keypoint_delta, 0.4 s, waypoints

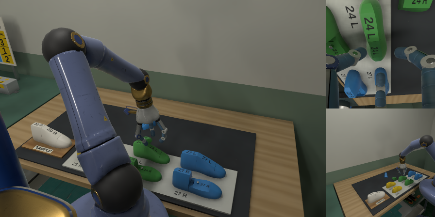R -39 624 801, 18 98 -5, 81 -12 58, 52, tips 0 -34 147, 30 17 147, -29 17 147. Base. Camera 731, 0 52 85, 100 0 0

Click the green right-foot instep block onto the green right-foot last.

R481499557461502564495502508t500500500i501500500m500501500 B500499500
